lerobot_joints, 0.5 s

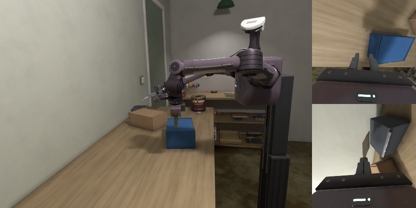R joints 90 63 -116 65 8 19 14, 748 -430 179, 88 35 -31, -34 3 -94, 0. L joints 120 54 -122 83 -77 34 -62, 534 314 186, -1 -30 -95, -1 -95 30, 30. Torso joints 940. Base. Camera 545 1281 519, 8 -97 -23, -100 -7 -5
{"right_j1.pos": 90.3, "right_j2.pos": 63.0, "right_j3.pos": -116.2, "right_j4.pos": 65.3, "right_j5.pos": 8.5, "right_j6.pos": 19.4, "right_j7.pos": 14.1, "right_grip.pos": 0, "left_j1.pos": 120.4, "left_j2.pos": 53.9, "left_j3.pos": -121.8, "left_j4.pos": 83.0, "left_j5.pos": -77.2, "left_j6.pos": 33.7, "left_j7.pos": -62.3, "left_grip.pos": 27, "t1.pos": 940.1, "forward.pos": 0.0, "left.pos": 0.0, "turn_left.pos": 0.0}

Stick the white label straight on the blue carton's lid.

{"right_j1.pos": 98.4, "right_j2.pos": 74.8, "right_j3.pos": -114.8, "right_j4.pos": 92.9, "right_j5.pos": -1.1, "right_j6.pos": 4.5, "right_j7.pos": 8.8, "right_grip.pos": 0, "left_j1.pos": 120.2, "left_j2.pos": 53.6, "left_j3.pos": -121.9, "left_j4.pos": 82.6, "left_j5.pos": -77.1, "left_j6.pos": 33.8, "left_j7.pos": -62.4, "left_grip.pos": 27, "t1.pos": 940.1, "forward.pos": 0.0, "left.pos": -0.1, "turn_left.pos": 0.0}
